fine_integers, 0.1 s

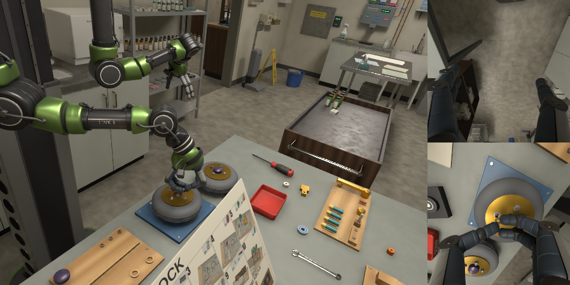R 519 70 100, 0 -1 -100, -92 -40 0, 0, tips 0 -8 129, 12 10 131, -12 6 130. L 167 551 193, 4 13 -99, -98 17 -1, 126, tips 0 75 145, 12 -74 147, -12 -74 147. Base. Camera 837 -486 648, -35 79 -50, 88 46 12
51938,7019,9971,26224,-17206,68,0,0,-771,12939,1151,1009,13143,-1152,609,12967,16674,55058,19315,-19477,23160,1194,12610,0,7517,14543,1151,-7408,14653,-1152,-7408,14653,0,0,0

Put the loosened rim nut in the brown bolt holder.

51243,7121,10772,26204,-17211,54,0,0,-560,12827,1151,616,12943,-1151,611,12984,16651,55044,19318,-19474,23156,1193,12610,0,7519,14542,1152,-7410,14652,-1152,-7410,14652,-14,-13,0
